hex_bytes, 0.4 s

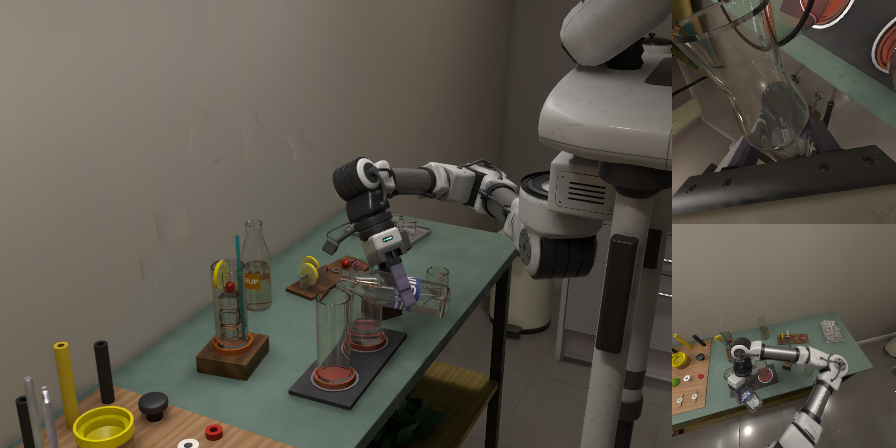R 109 682 1286, 36 84 -42, -15 49 86, 58. Base. Camera 1701, 0 39 92, 100 1 0

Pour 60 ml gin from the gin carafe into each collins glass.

7C379575B8945F68FA900800800800
